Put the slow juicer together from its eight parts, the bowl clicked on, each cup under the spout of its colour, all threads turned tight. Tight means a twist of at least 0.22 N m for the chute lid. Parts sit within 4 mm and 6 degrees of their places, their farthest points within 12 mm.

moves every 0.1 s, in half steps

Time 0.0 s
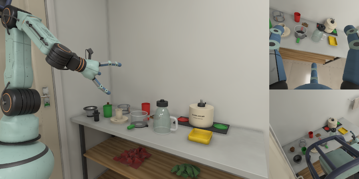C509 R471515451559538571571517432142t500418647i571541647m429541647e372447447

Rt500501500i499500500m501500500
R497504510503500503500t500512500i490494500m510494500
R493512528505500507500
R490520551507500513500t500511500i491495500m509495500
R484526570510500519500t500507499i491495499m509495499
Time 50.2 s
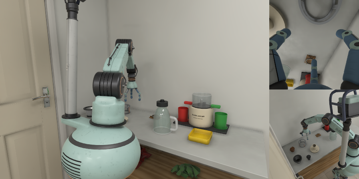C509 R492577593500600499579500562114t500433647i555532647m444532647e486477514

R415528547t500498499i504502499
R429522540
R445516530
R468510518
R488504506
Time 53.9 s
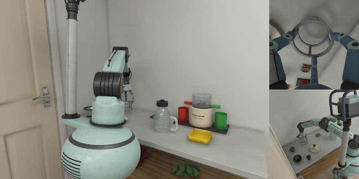C509 R484581599500600500574499567090t500443647i544526647m456526647e482484518

R582442456500488500500
R582446456498488499500
R585448456498488499500
R586450454497488500500
R586452454497486500500
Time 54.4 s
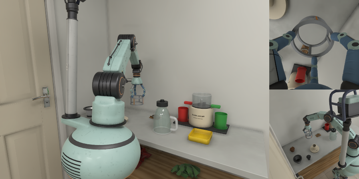C509 R507566587500600500566500575090t500443647i544526647m456526647e493468508

R586452454498486499500
R588454453498488499500
R588456453500488500500
R588456453500488500500
R588458453498488499500
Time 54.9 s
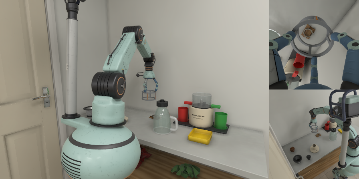C509 R531553574500600501556500583090t500443647i544526647m456526647e502459497

R588460453498486499500
R590462452498486499500
R592462451498488499500
R593464449498488499500
R590466449500486500500
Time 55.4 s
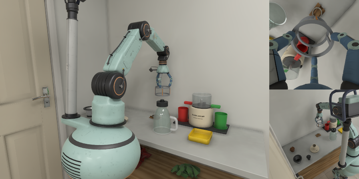C509 R557542560500600500545500589090t500443647i544527647m456526647e511456489

R589468451500486500500
R593470449500488497500
R594474448500488497500
R593476446498488499500
R593480446498488499500
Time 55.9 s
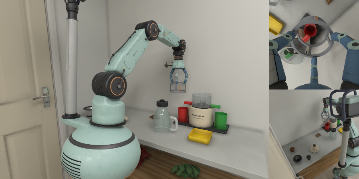C509 R582534546500600500533500594090t500443647i544527647m456526647e522458483

R593484446500488500500
R593490446500486500500
R593496446498486499500
R586504448498488499500
R571508457500492497500
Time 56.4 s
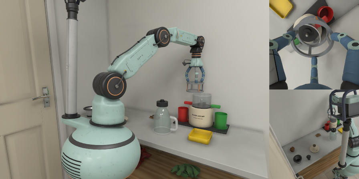C509 R607532531499600500521500598090t500443647i544527647m456526647e536469480

R552508468501494498500
R530506478500496500500
hold
R503500500
hold
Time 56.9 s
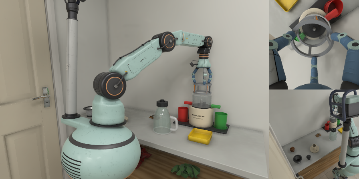C509 R615533526500600500518500598090t500443647i544527647m456526647e542474479

hold
R499512507501500498500
R500524513
R500536510501500498500
R500546503
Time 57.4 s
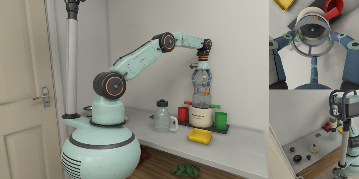C509 R615538528501600501518499598090t500443647i544527647m456526647e541474479

R500546500
R500542500
R500534500
R500526500
R500520500
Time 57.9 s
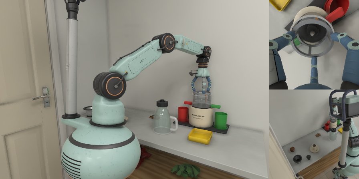C509 R615549528501600501518499598090t500443647i544527647m456526647e542475480

R500518500
R500512500t500515499i482488497m517489497
R500506500t500501500i499498500m501499500
R500498500t500492500i511505500m489506500
R500494500t500490500i514506500m487507500
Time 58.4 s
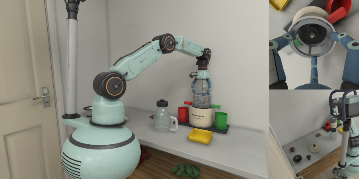C509 R615551528501600501518499598092t500443647i545527647m455527647e542476480

R500494500i513507499m487507499
Rt500496500i507504499m494503499
hold
Rt500501500
R497498500i499500500
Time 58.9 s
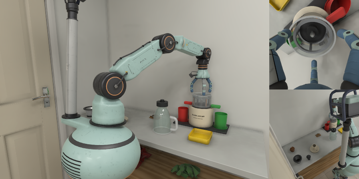C509 R615551528501600501518499598116t500434647i557533646m443533647e542475480

R487488503
R471478507
R443478513
R418486518
R401492523
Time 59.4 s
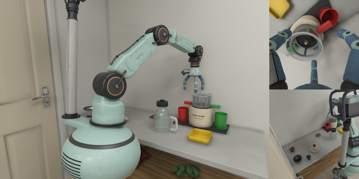C509 R600546531501600501518499598115t500435647i557533646m443533647e534465479

R397496525
R396500526
R396504526
R395506525
R395508525
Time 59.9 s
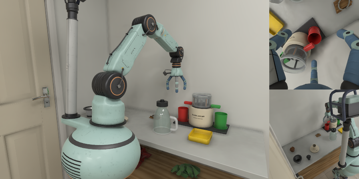C509 R571547538502600501518499598115t500435647i557533646m443533647e517452479

R397510525
R399512526
R398514528
R399514526
R397516525
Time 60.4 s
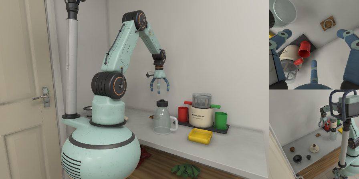C509 R543551545502600501518499598115t500435647i557533646m443533647e504446479

R399516526500498503500
R398518528
R399520526
R399520526
R398520528t500496500i504502500m497502500
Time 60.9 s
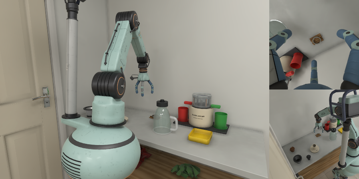C509 R515556553501600501517499599115t500435647i557533646m443533647e495445482

R398522528
R398522528
R399522526
R399522526500500503500
R399522526
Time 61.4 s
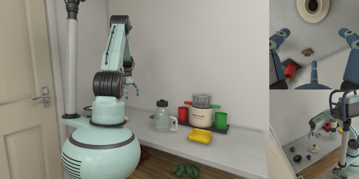C509 R487562560501600500517499598122t500431647i560535646m440535647e485448489

R399524526
R399524526
R399524526
R400524527
R400524527
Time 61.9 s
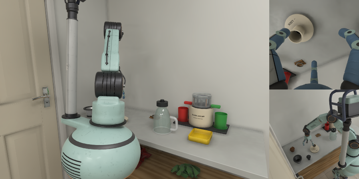C509 R459569567501600500517500598122t500431647i560535646m440535647e473454497

R398524528
R398524528499498502500
R399524526
R399522526
R400522527
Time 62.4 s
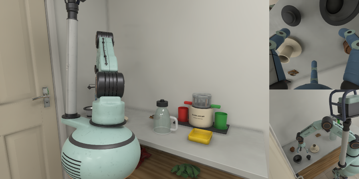C509 R431575575501600499517500599122t500431647i560535646m440535647e458465505

R400522527
R405520526
R414516523
R432512520
R456506513
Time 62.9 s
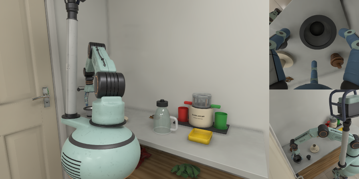C509 R408580581501600499517500599122t500431647i560535646m440535647e444480511

R478502505
hold
hold
R502500501
R502504501
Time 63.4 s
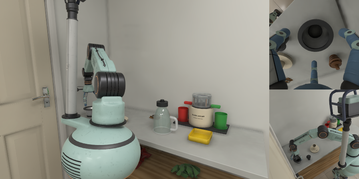C509 R406580582501600500517500599122t500431647i560535646m440535647e443482511

R502514504
R502524507500500503500
R504532508
R503534505t500505500i495497500m504497500
R500532503
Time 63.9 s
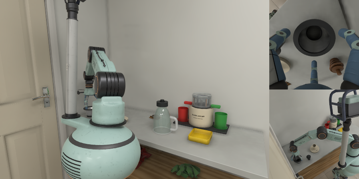C509 R407588583499600500517500599118t500433647i558534646m442534647e443486513

R499524502t500505500i495497500
R500514500i495497500m504498500
Ri495497500m504498500
Rt500496500i495497500m504498500
Ri500500501m504498500
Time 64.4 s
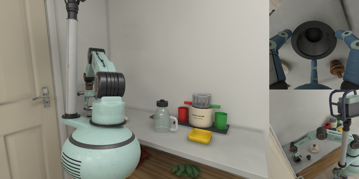C509 R407590583499600500517500599110t500434647i553531646m446531646e442488514

Rt500504500i493496501m506496501
Rt500516500i481489500m518490500
Rt500525499i470483496m529484497
Rt500524499i469482495m530483496
Rt500520499i478487497m523486497
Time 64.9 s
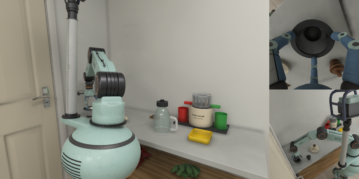C509 R407589583499600500517500599092t500443647i545526647m455526647e443487514

Rt500516499i478488497m520488497
Rt500517499i477487496m522487496
Rt500518499i476486496m523487496
Rt500519499i475486495m524486496
Rt500520498i474485494m525485495
Rt500521498i472484494m526485495
hold
R501506498
R507492498
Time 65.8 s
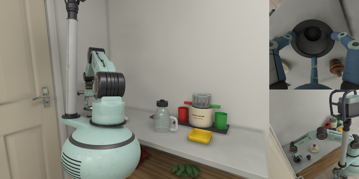C509 R407589583500600500516500599091t500444647i545526647m455526647e442488513

R517476495
R537460489
R559452484
R578452481
R589454477
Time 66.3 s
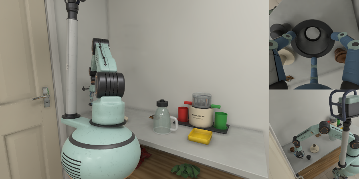C509 R422578579499600500516500599091t500444647i545526647m455526647e451474510

R593456475
R593458475
R595460474
R595462474
R595462474
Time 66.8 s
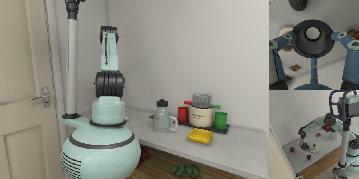C509 R448566572499600500516500599091t500444647i545526647m455526647e466459501

R595464474
R595464474
R597464476
R597466476
R595468474
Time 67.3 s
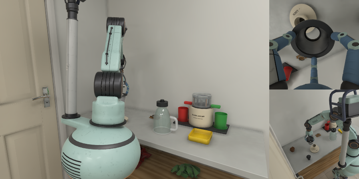C509 R475557565499600500516500599091t500444647i545526647m455526647e478449491

R597468473500500497500
R597468473
R595468474
R598468474
R598470474
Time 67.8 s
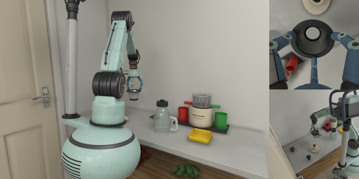C509 R502548558499600500516500599091t500444647i545526647m455526647e488444483

R598470474
R598472474
R598474474
R600474473
R600474473
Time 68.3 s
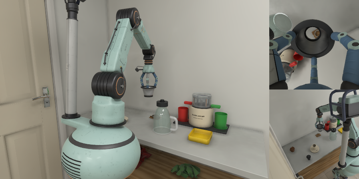C509 R529540550499600500516500599091t500444647i545526647m455526647e496443477

R600474473
R598476474
R598478474
R600480473
R600482473
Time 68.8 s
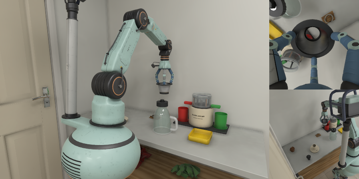C509 R557534543499600501516500599091t500444647i545526647m455526647e506445476

R600482473
R601484471
R601486471
R600488473
R602490472
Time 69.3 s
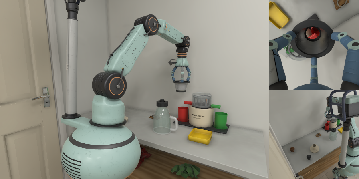C509 R585530535499600500516500599091t500444647i545526647m455526647e520452477

R602494472
R600500473
R597504473
R587506475
R568506480
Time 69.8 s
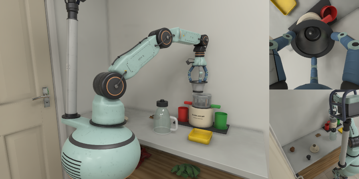C509 R610531528498600500516500599091t500444647i545526647m455526647e538469479

R544504487
R522502495
R507500498
hold
hold
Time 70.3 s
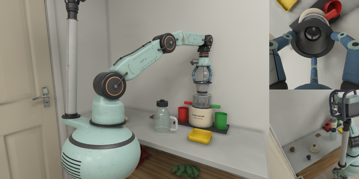C509 R615531526499600500516500599091t500444647i545526647m455526647e543475479

R499514504500500497500
R498530506
R499542504
R500550503
R500552500
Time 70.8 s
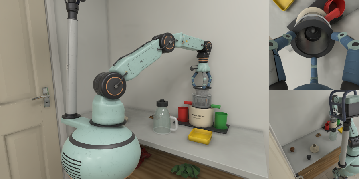C509 R615541527500600500516500599091t500444647i545526647m455526647e542475479

R498548499
R497538500
R499526502
R500522500
R500520500i473484494
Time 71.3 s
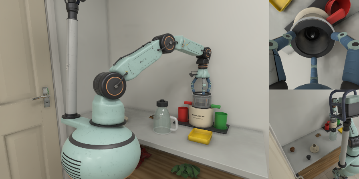C509 R614551527500600500516500599091t500444647i545526647m455526647e542476480

R500514500t500514500i482489498m518490498
Rt500501501i498499501m502499501
R500496500t500492500i510506500m490506500
R500494500t500490499i513507499m488507499
Rt500491499i513507499m488507499
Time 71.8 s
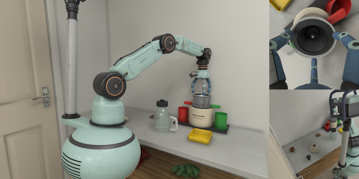C509 R614551527500600500516500599107t500436647i552530647m447531647e542476480

R500498500i511506499
Ri503501499
Rm499500500
R500498500i499499500m500499500
R500484500
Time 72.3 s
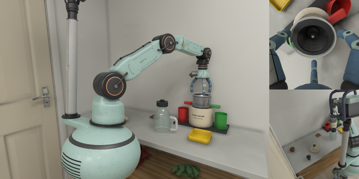C509 R614550527500600500516500599116t500434646i557533646m443533647e542476480

R498468499m501500500
R492460488
R483458476
R480468471
R483484473
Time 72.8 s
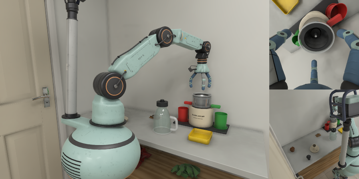C509 R611541522500600501516499599115t500434646i557533647m443533647e538468476

R491496485
hold
R500500500
hold
hold
B500504500
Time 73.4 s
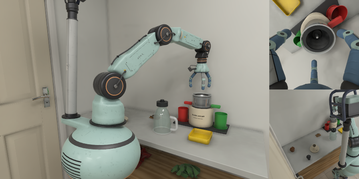C509 R610540521500600500516500599115t500434646i557533647m443533647e537465475

B500510500
B500518501
B499524501
B499529501
B499532501
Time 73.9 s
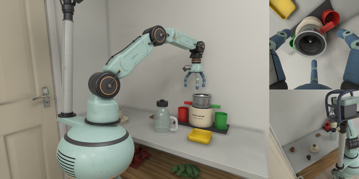C509 R602540527500600500516500599115t500434646i557533647m443533647e528465481

B499533502
B499531502
B499529501
B500525501
B500518501
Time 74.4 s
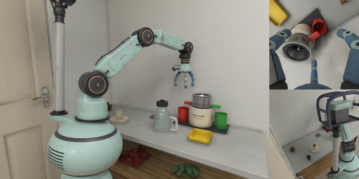C509 R587540537500600500516500599115t500434646i557533647m443533647e514465490

B500511500
hold
hold
hold
hold
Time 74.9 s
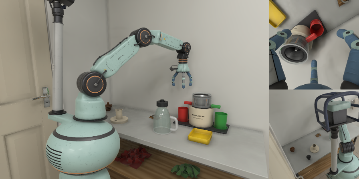C509 R585540538500600500516500599115t500434646i557533647m443533647e512465492

hold
R481504510t500506500i495497500m505497500
R462508521t500512500i489494500m510494500
R441512535500498500500m510494500
R423516543t500508500i489494500m510494500
